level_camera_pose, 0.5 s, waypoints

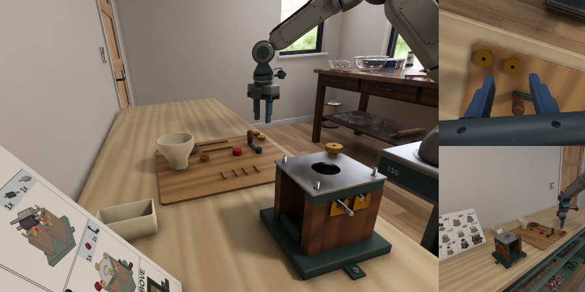R 143 249 833, -1 100 1, 61 1 -79, 43. Base. Camera 342, -2 39 92, 100 6 0
R536562458499600501561501421043 B500500500

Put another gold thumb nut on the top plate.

R535580458500600500561500421039
